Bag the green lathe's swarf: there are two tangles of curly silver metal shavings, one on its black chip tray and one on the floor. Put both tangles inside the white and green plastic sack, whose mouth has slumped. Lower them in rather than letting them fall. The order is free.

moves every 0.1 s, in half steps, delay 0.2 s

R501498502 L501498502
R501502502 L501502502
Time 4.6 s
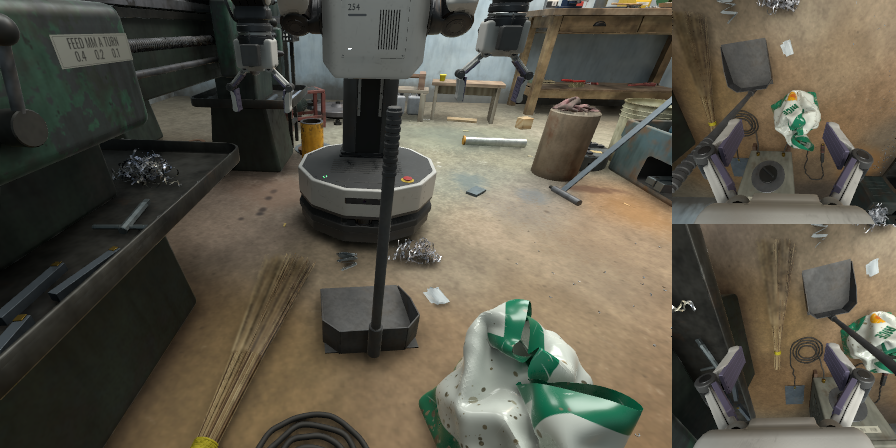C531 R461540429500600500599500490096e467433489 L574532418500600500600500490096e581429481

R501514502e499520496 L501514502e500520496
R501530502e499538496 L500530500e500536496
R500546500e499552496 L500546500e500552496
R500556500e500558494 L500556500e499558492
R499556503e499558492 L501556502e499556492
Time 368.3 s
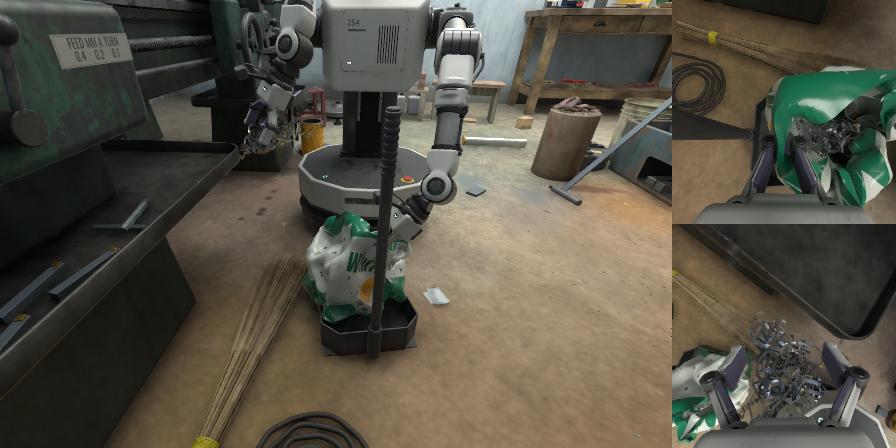C531 R449559458450586493450478583092e488441493 L521618410433574492489500599001e569514460

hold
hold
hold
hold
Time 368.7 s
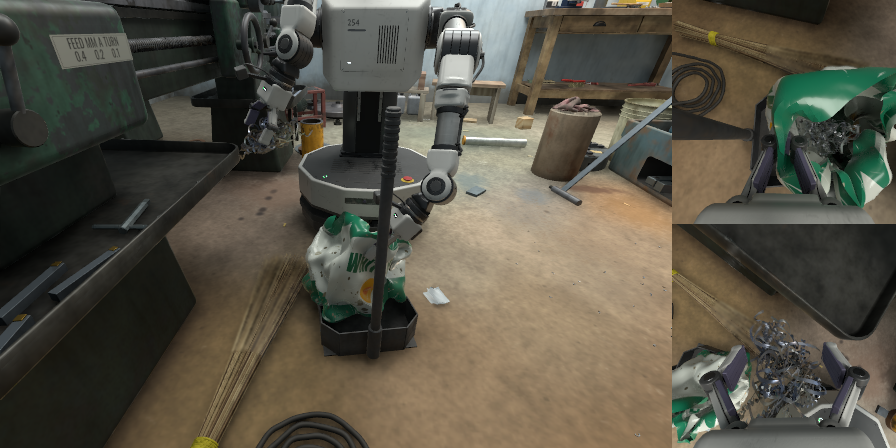C531 R449559458450586493450478583092e488441493 L521618410433574492489500599001e569514460

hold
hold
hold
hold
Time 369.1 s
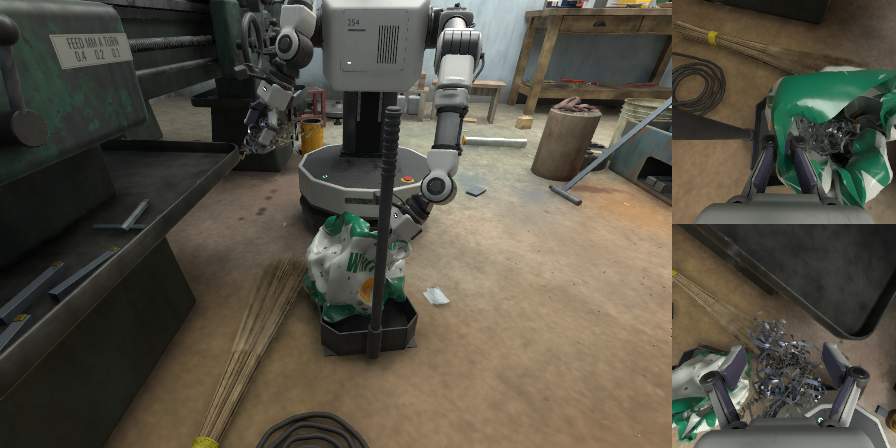C531 R449559458450586493450478583092e488441493 L521618410433574492489500599001e569514460

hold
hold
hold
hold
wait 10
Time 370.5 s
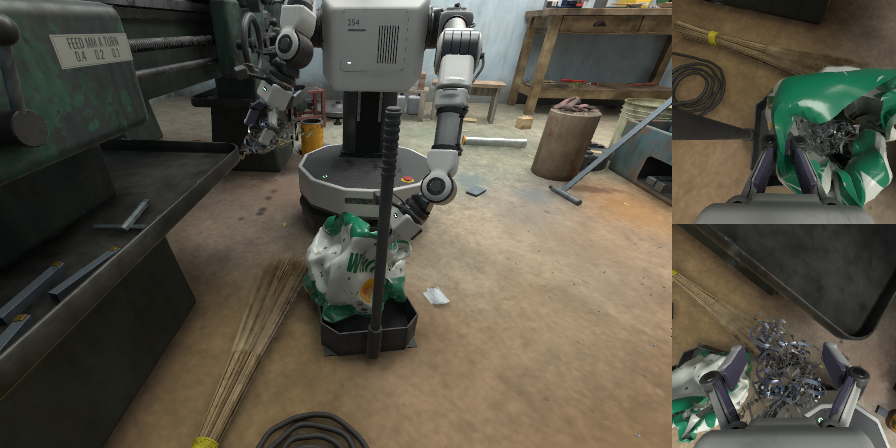C531 R449559458450586493450478583092e488441493 L521618410433574492489500599001e569514460

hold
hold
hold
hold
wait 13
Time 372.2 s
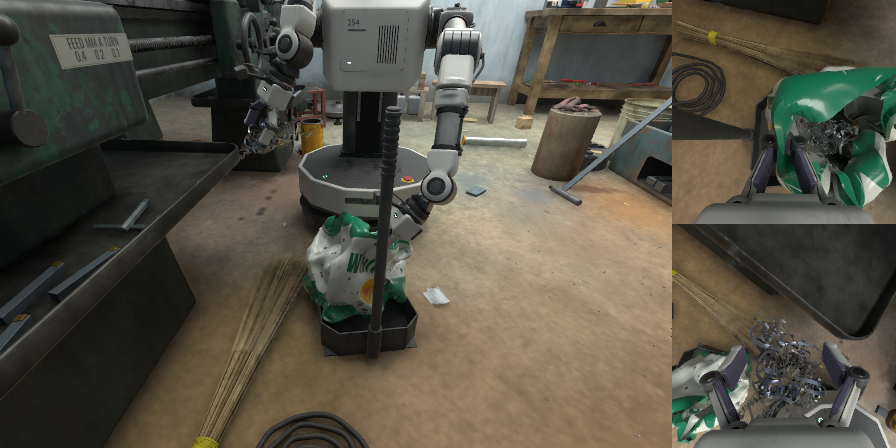C531 R449559458450586493450478583092e488441493 L521618410433574492489500599001e569514460

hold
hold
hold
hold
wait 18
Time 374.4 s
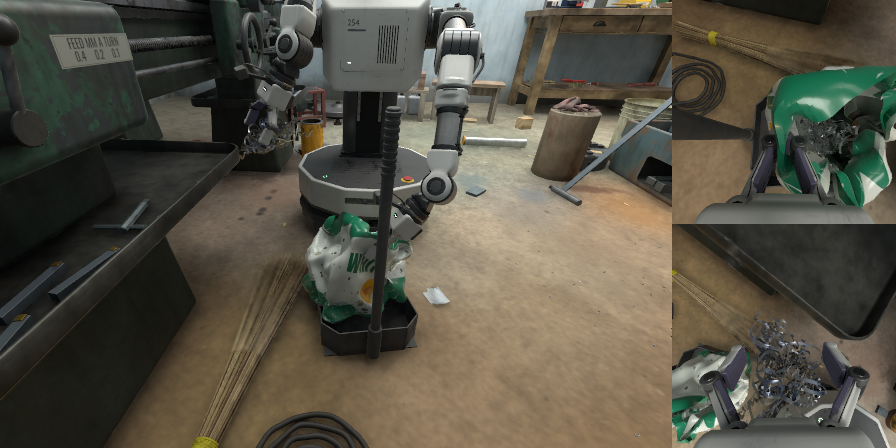C531 R449559458450586493450478583092e488441493 L521618410433574492489500599001e569514460

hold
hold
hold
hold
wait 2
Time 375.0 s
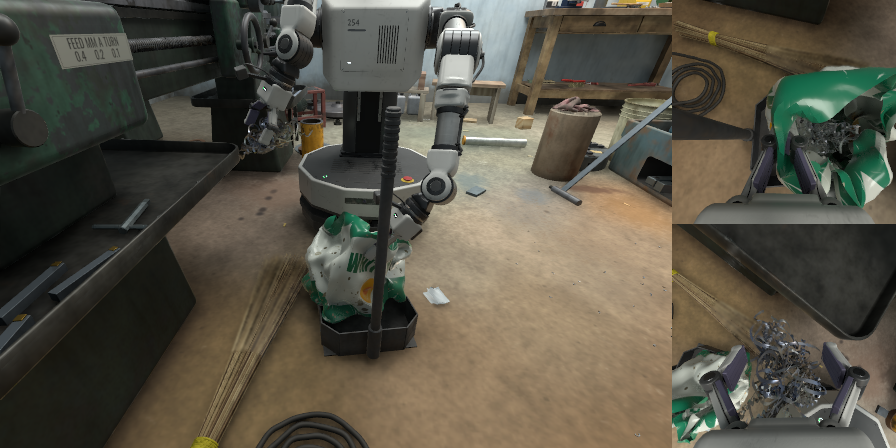C531 R449559458450586493450478583092e488441493 L521618410433574492489500599001e569514460

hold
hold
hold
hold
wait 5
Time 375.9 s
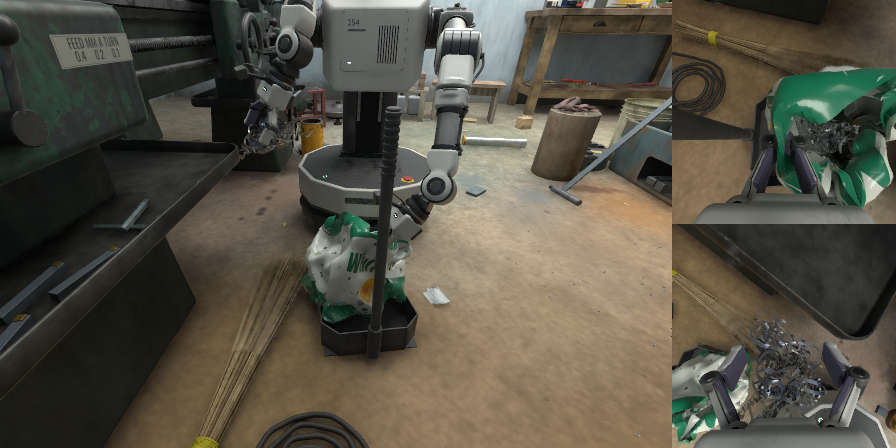C531 R449559458450586493450478583092e488441493 L521618410433574492489500599001e569514460

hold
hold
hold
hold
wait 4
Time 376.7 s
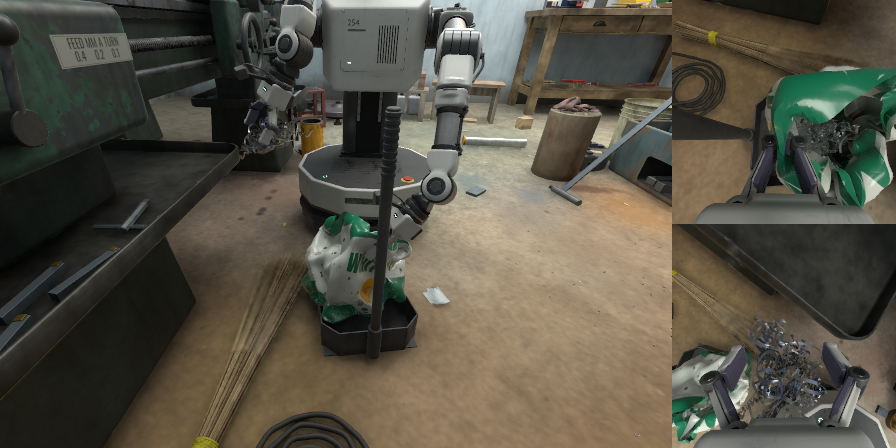C531 R449559458450586493450478583092e488441493 L521618410433574492489500599001e569514460

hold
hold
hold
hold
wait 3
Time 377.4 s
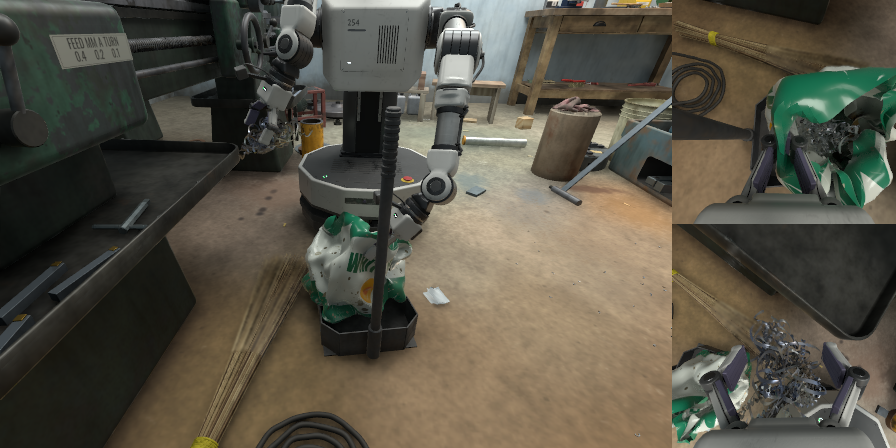C531 R449559458450586493450478583092e488441493 L521618410433574492489500599001e569514460

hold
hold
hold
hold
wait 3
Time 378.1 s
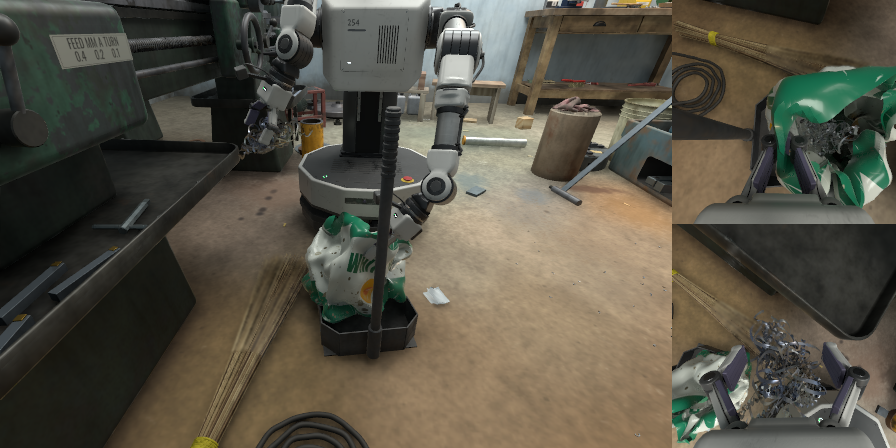C531 R449559458450586493450478583092e488441493 L521618410433574492489500599001e569514460

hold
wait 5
R517518489494498489500
R536538476490496480500
R549550471488496473500
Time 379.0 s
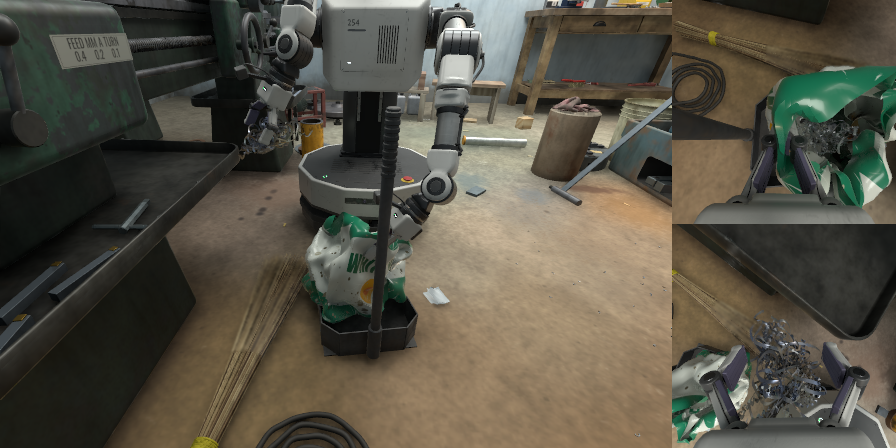C531 R449560458450587492449478583092e488441493 L521618410433574492489500599001e569514460

R552548472487498471500
R553544476486498469500
R556544477488498466500
R558542478489498466500
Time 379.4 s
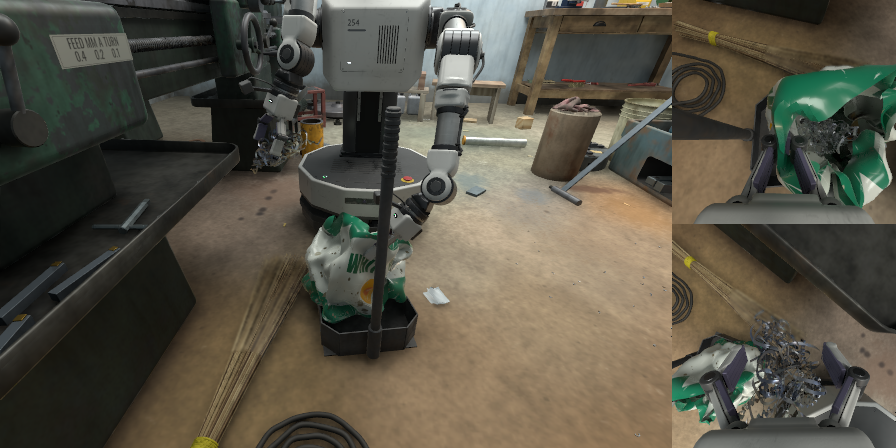C531 R460570452468593484445495584092e488446489 L521618410433574492489500599001e569514460

R557540481490498467500
R558536485490498467500
R560534489491498465500
R563530492493500464500
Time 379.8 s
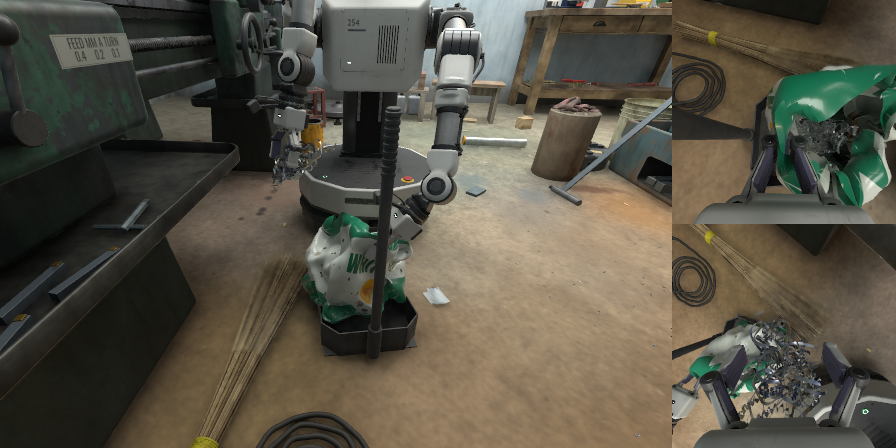C531 R471578448488597477445512583092e487451485 L521618410433574492489500599001e569514460

R562530494495500463500
R563526496498500465500
R561522499498500465500
R562518500499502464500
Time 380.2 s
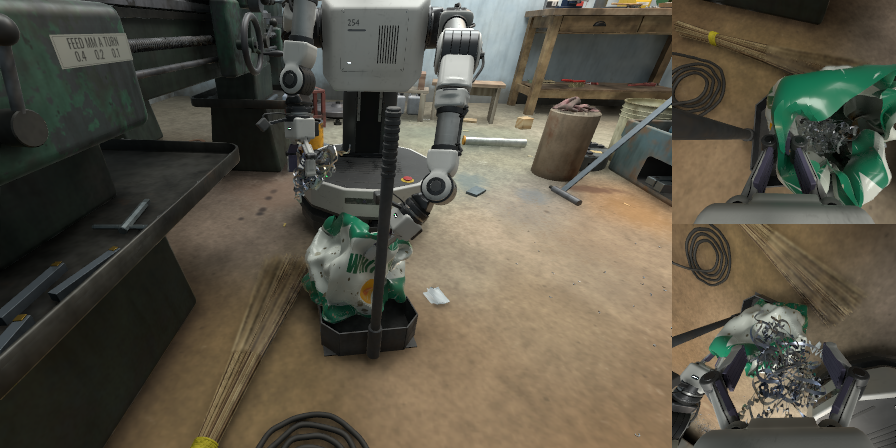C531 R481583446507596474449526582092e487456482 L521618410433574492489500599001e569514460

R560516501499502462500
R561514503499502462500
R560510506501502461500
R558506508501502463500
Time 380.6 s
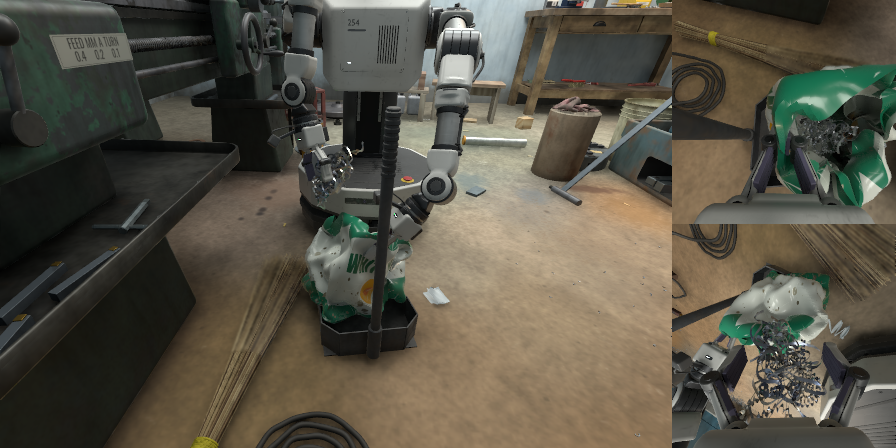C531 R493587446528592474457537582092e486462479 L521618410433574492489500599001e569514460

R558504508503502463500
R557502511505502462500
R555498511505502462500
R552494515505502462500
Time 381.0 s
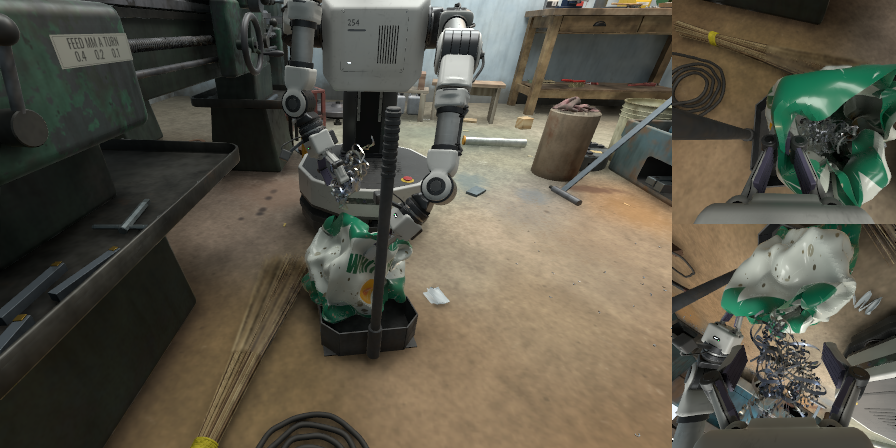C531 R504589447548584474468544584092e485467477 L521618410433574492489500599001e569514460

R548492514506502464500
R532494512505500475500
hold
hold
